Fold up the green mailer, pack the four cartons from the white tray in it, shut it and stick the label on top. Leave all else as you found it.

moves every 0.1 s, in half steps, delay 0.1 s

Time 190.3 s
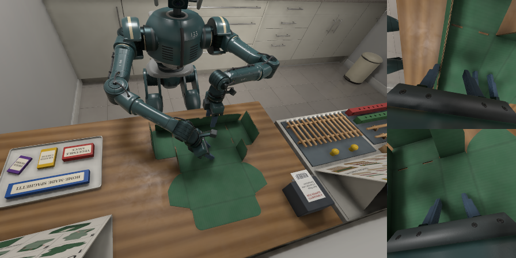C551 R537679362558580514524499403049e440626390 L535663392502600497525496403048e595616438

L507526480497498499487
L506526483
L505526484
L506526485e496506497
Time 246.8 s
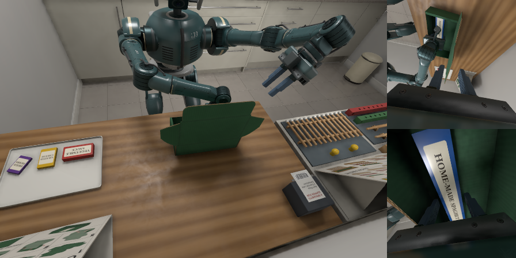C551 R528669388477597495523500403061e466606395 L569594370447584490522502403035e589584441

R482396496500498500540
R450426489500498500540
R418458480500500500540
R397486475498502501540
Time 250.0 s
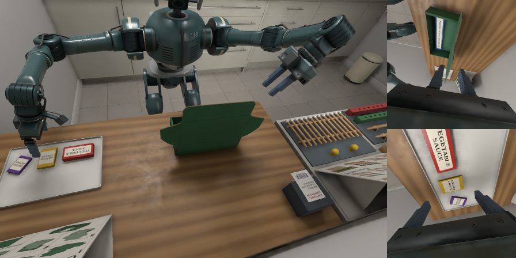C551 R378655346475597492527500404106e372607422 L569594370447584490522502403035e589584441

hold
hold
R502500499
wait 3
R489534497500498500500
R478570494
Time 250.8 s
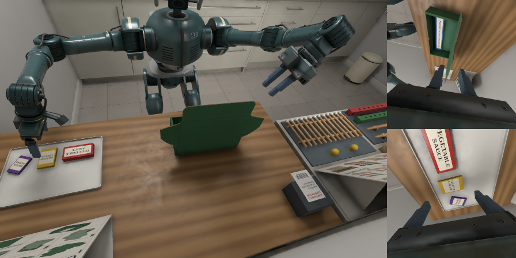C551 R378657345475597492528499404106e372607422 L569594370447584490522502403035e589584441

R476590495
R485586497500498500500
R495570498
R499552498
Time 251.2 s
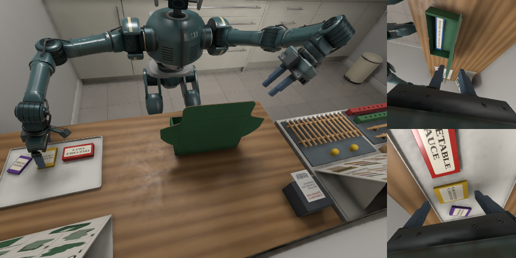C551 R374675345475597492529500404106e373611422 L569594370447584490522502403035e589584441

R500528500
R500510500
hold
R500498500502500499470
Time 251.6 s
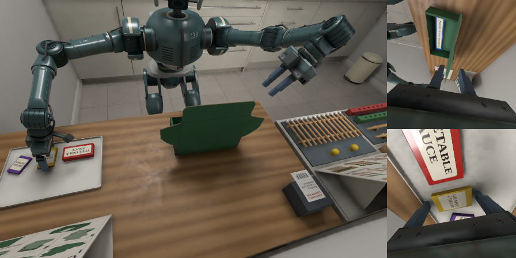C551 R374679345475597492529500404106e373612421 L569594370447584490522502403035e589584441

hold
R502500499500500500500
hold
R500500500
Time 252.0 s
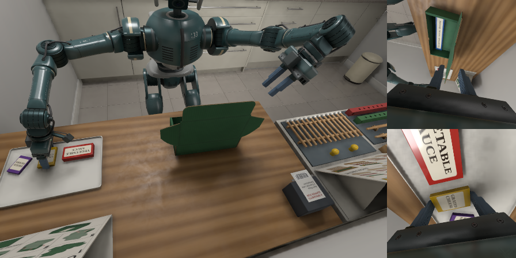C551 R374678344475597493529500404084e373612421 L569594370447584490522502403035e589584441

hold
hold
R500500500500500500491
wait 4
R500456500
R501410502
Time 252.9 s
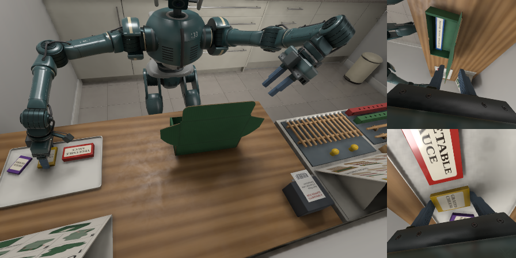C551 R374675344475597493529500404083e373611421 L569594370447584490522502403035e589584441

R507390505500498500500
R520400507500494500500
R548434512500484500500e498478505
R576466522501474502500e497486506
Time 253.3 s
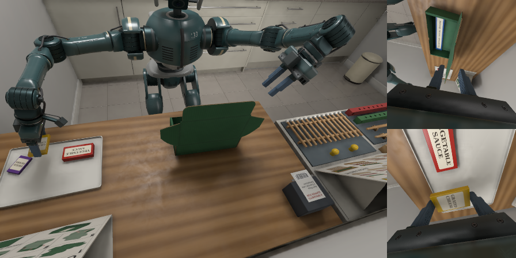C551 R380655346476597491535500406083e372607423 L569594370447584490522502403035e589584441

R593488526501468502500
R595498527500466500500
R597502526500466500500
R598502528502468499500
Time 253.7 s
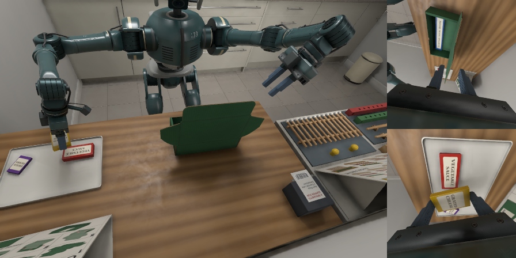C551 R400654351478596485557500418083e372607423 L569594370447584490522502403035e589584441

R598502528502468499500
R598500528501466497500
R595500527499466498500e518490479
R595500527500468500500e524484473
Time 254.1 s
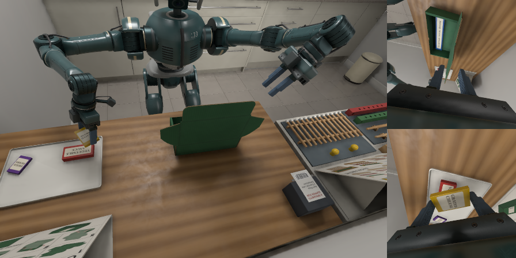C551 R420654357483597480575500434083e375605419 L569594370447584490522502403035e589584441

R598500528500468500500
R598500528500466500500
R598500528502466499500
R598500528502466499500
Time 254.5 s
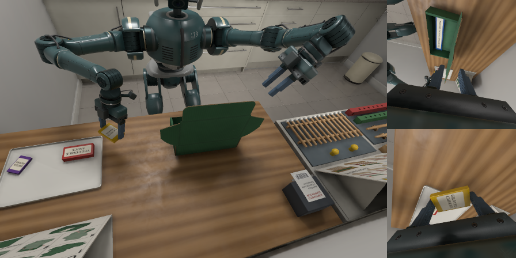C551 R441654363488597477589500454083e382603412 L569594370447584490522502403035e589584441

R596500529500466500500
R596500529500466500500e550482463
R595500527499468498500
R595500527499468498500
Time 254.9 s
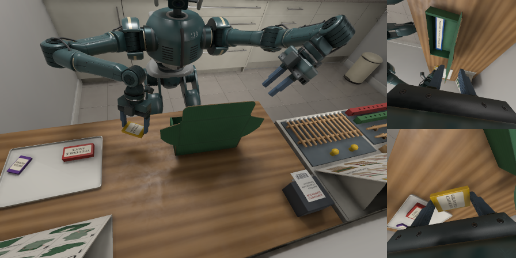C551 R462654369494596475597500477083e393600403 L569594370447584490522502403035e589584441

R596500529500466500500
R597500526500466500500
R598500523502468499500
R598500519502468499500
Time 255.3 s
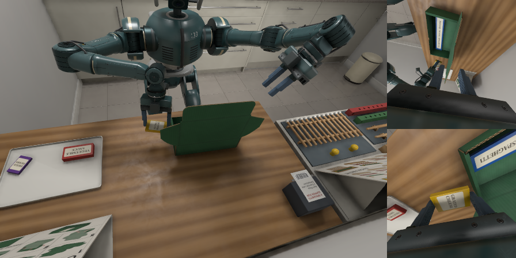C551 R482654374500597474600500502083e408598396 L569594370447584490522502403035e589584441

R600498511499468498500e579492477
R601498505499470498500e583492481
R604500502499480498500e590496484
R606500501
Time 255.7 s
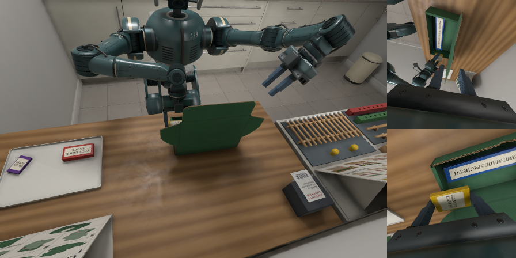C551 R504654375506597475598500522083e426597391 L569594370447584490522502403035e589584441

R608500501500500500500
R608500501
R608500501
R606504501
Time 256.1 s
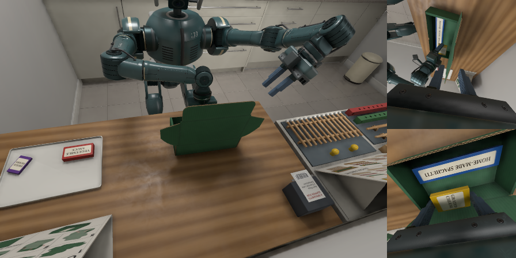C551 R528654376505597475598500522083e450598392 L569594370447584490522502403035e589584441

R591528499
R571558499
R540584498
R512598498
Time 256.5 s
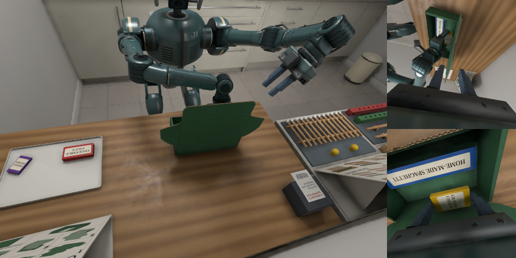C551 R543665376505597475597500522083e465604395 L569594370447584490522502403035e589584441

R499588498
R499562498
R499532498
hold
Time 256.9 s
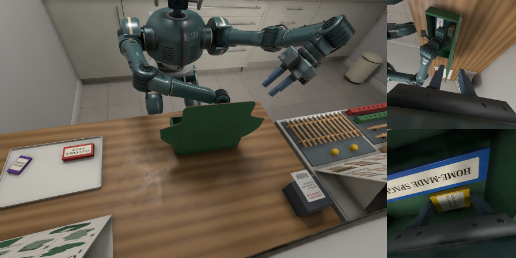C551 R543679375506597475598500522083e466612395 L569594370447584490522502403035e589584441

hold
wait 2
R500500500500500500511
hold
R500500500
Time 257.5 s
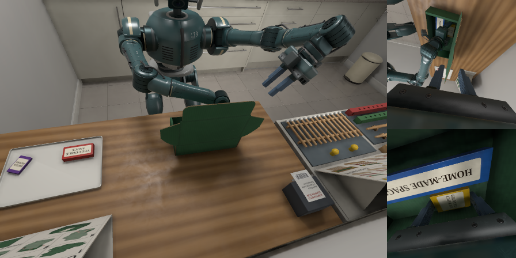C551 R543679375506597475598500522091e466612395 L569594370447584490522502403035e589584441

hold
R500492500
R500454500
R499412498
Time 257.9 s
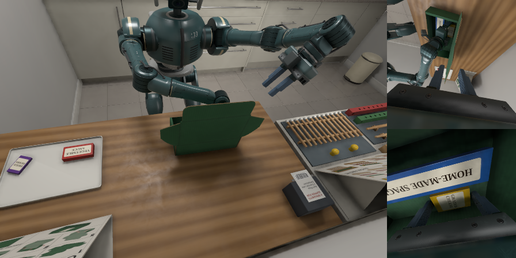C551 R543677375506597475598500522094e466610395 L569594370447584490522502403035e589584441

R493390499
R479396500500500500497
R448426497500500500497
R413460491
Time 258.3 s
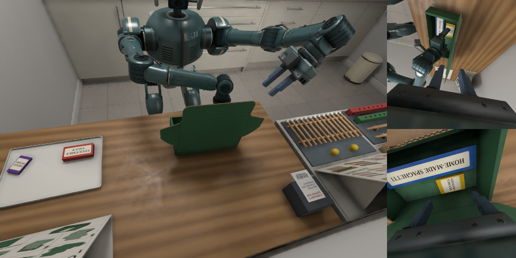C551 R540655375506596474598500522091e459599394 L569594370447584490522502403035e589584441

R393486489
R389498491501504502500
R392502491501516502500
R394504490499530503500
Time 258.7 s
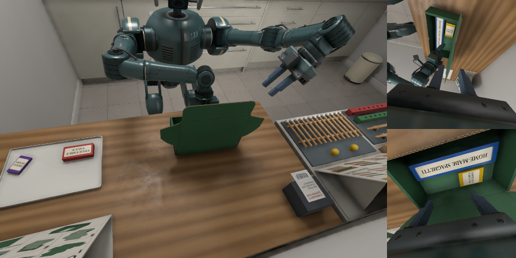C551 R518652373505596474598500520091e437597391 L569594370447584490522502403035e589584441

R396504490499536503500
R397504491499536503500e421492510
R395504492499534503500
R397502491499534503500
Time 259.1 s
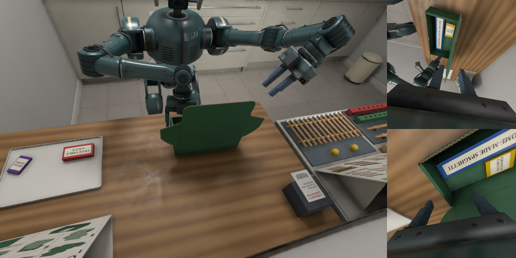C551 R495653372498596473600501495091e420596393 L569594370447584490522502403035e589584441

R397504489499536503500
R398502486499536503500
R397502480499534503500
R399502474499534503500
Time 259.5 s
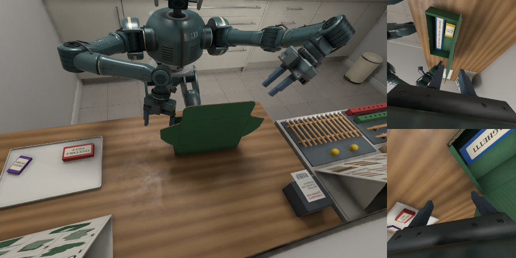C551 R474653369489596474595502469091e403598398 L569594370447584490522502403035e589584441

R399502471497536504500e440504531
R401500470497536504500e447500532
R400500469498534501500
R402500468498534501500
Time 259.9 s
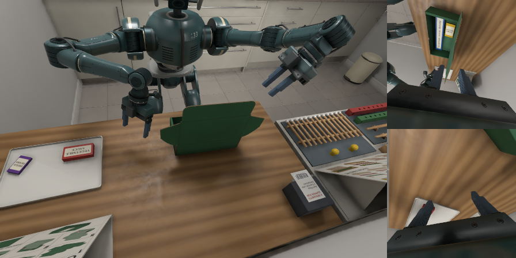C551 R452653364481595476584503445091e391599405 L569594370447584490522502403035e589584441

R400502469499536503500
R401502470499536503500
R401502470497534504500
R403502469497534502500
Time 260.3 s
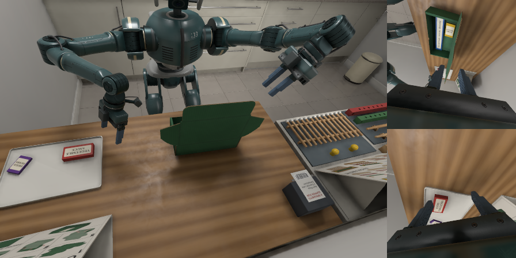C551 R431654357474595481567503426091e382602411 L569594370447584490522502403035e589584441

R402502468497534502500
R400500469499534503500
R401500470499534503500e487500514
R403500469497534502500
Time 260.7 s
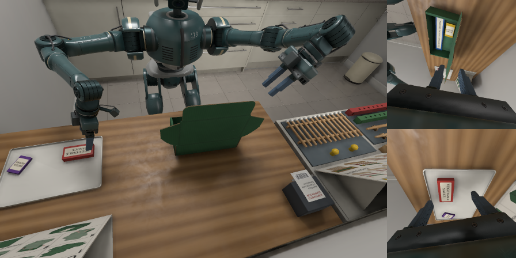C551 R409654351469594487546503411091e378604416 L569594370447584490522502403035e589584441

R403500469497536502500
R401502470499536503500
R401502470499534503500
R402502468497534502500
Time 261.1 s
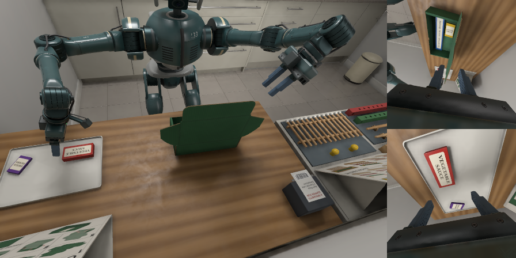C551 R391654345466594494524502403091e377604416 L569594370447584490522502403035e589584441

R402502468497534502500
R405502469499534503500
R411502472499530503500
R416502473497528502500
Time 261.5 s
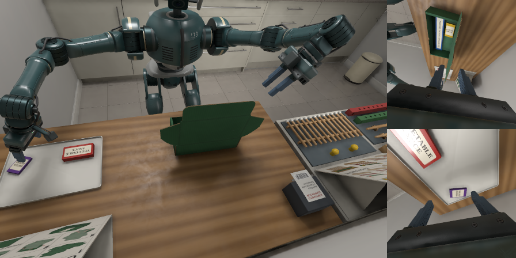C551 R367655338464593503495502400091e383605410 L569594370447584490522502403035e589584441

R438500480497522502500
R474500490
hold
hold
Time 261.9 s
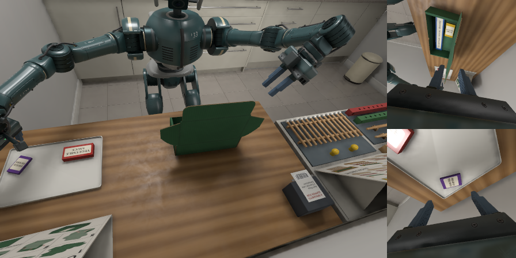C551 R357654335464593506483500401091e388605406 L569594370447584490522502403035e589584441

R499506498
R486534499
R474566498
R472586499
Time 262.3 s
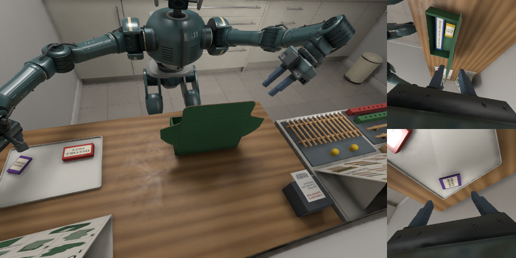C551 R355659335463593506483500401091e388609405 L569594370447584490522502403035e589584441

R481586499501500502500
R491570500
R497552499
R500528500
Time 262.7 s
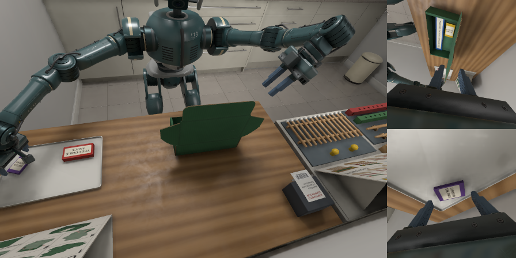C551 R351676335462592507483500401091e391616403 L569594370447584490522502403035e589584441

R502510499
hold
R500502500500500500470
hold
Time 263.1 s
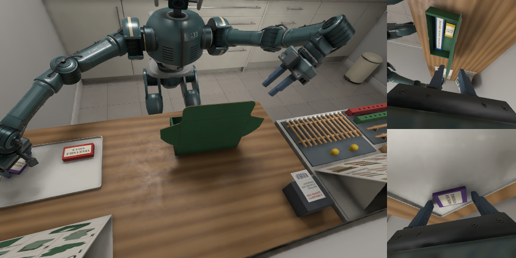C551 R351678335462592507483500401090e391616403 L569594370447584490522502403035e589584441

hold
hold
hold
hold
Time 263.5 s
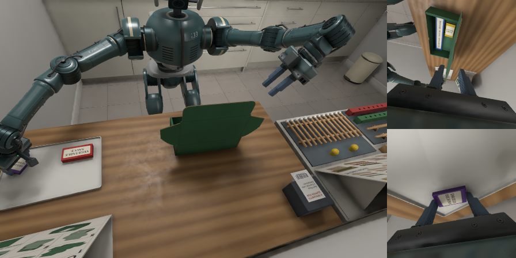C551 R351678335462592507483500401068e391616403 L569594370447584490522502403035e589584441

hold
R499502498499502498491
hold
R500502500500500500500
hold
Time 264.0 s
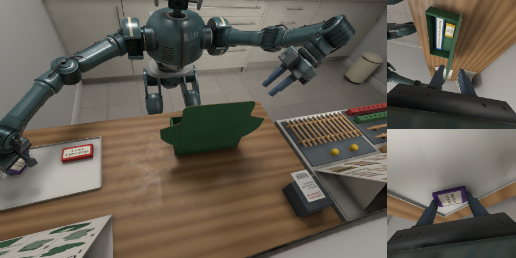C551 R351678335463593507482500402068e392617403 L569594370447584490522502403035e589584441

hold
hold
R500456500
R502410499
R509390504500496500500
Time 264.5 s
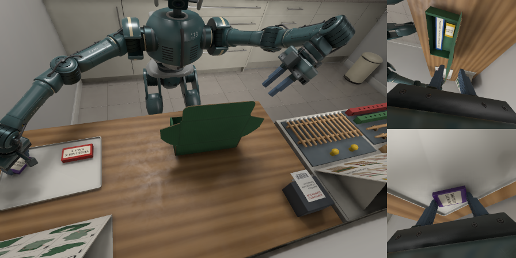C551 R351672335463593507483500402068e390612404 L569594370447584490522502403035e589584441

R522402506500492500500
R542436513500482500500e458462540
R562468520500472500500
R576488526500464500500
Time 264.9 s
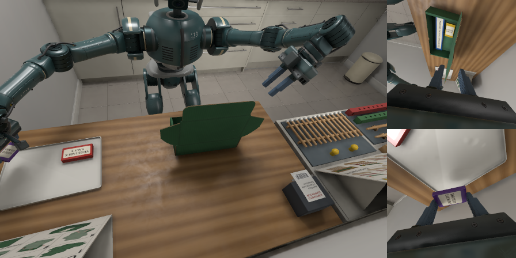C551 R358655337462593503493500400068e381604412 L569594370447584490522502403035e589584441

R586496527500460500500
R593498528500458500500
R596500529502458499500
R595500527502456499500
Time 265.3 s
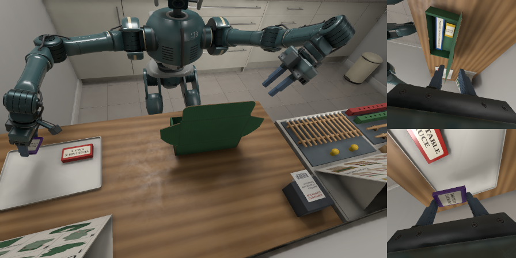C551 R377654343463592491522500403068e374605420 L569594370447584490522502403035e589584441

R596502529502456499500
R596502529500456500500
R596502529500456500500
R596502529502456499500e502492499
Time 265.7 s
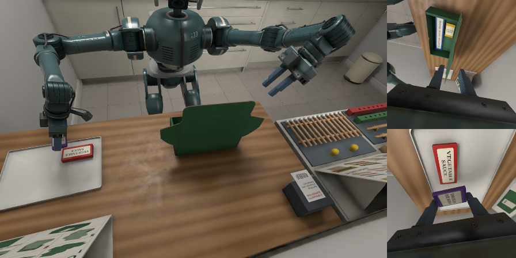C551 R397654349467592480552500415068e373606422 L569594370447584490522502403035e589584441

R596502529502458499500
R596500529502458499500
R596502529502456499500
R595502527499456498500
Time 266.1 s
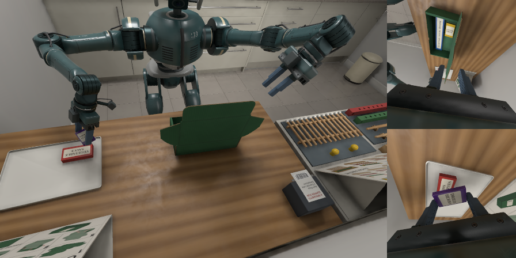C551 R417654355475593472576501435068e375604420 L569594370447584490522502403035e589584441

R596500529499456498500
R594500530500456500500e523486476
R594500530500458500500e528480473
R594500530502458499500
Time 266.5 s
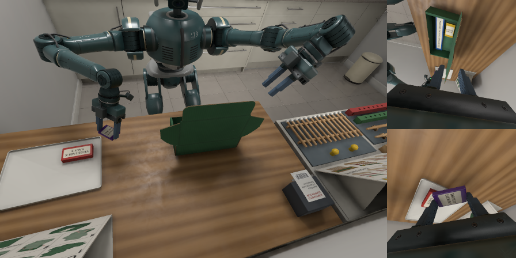C551 R437654361486593465593500463068e379602414 L569594370447584490522502403035e589584441

R594500530502456499500
R596500529500456500500
R596500529500456500500
R594500530500458500500
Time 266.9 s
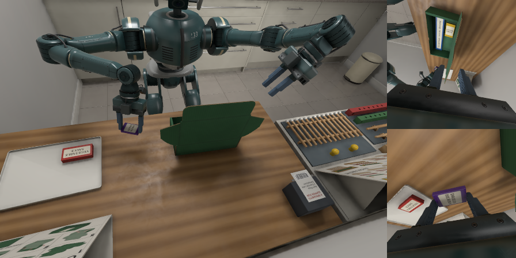C551 R458654367498593463600501495068e388599407 L569594370447584490522502403035e589584441

R593500531499458498500
R596500529501466497500e558488465
R603500525502482499500e582480459
R607500516
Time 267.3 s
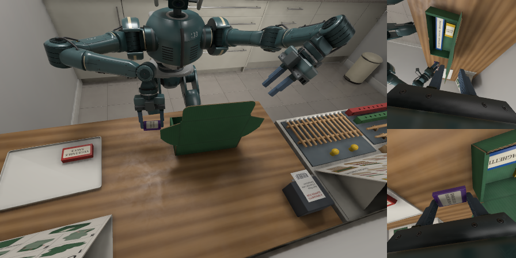C551 R478654373508593464598500521068e402596399 L569594370447584490522502403035e589584441

R608500501
R609500490
R608500483
R599512481
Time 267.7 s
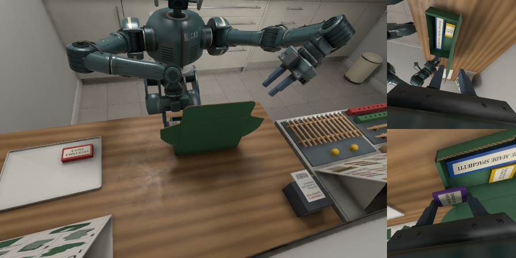C551 R502654373508593464598500522068e426595392 L569594370447584490522502403035e589584441

R586538482
R558568486
R527592492
R505594497
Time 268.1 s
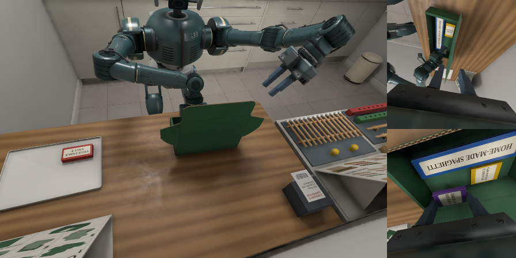C551 R518664370508593464598500522068e440602390 L569594370447584490522502403035e589584441

R497578499
R497550499
hold
R498504501
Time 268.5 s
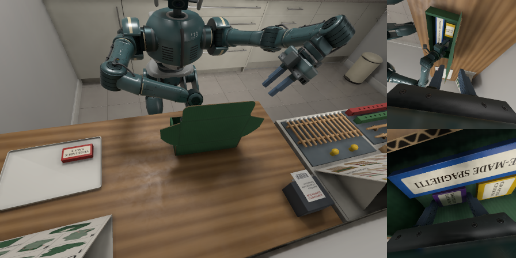C551 R518678369508593464598500522068e440608389 L569594370447584490522502403035e589584441

hold
R500500500
hold
hold
R499500498
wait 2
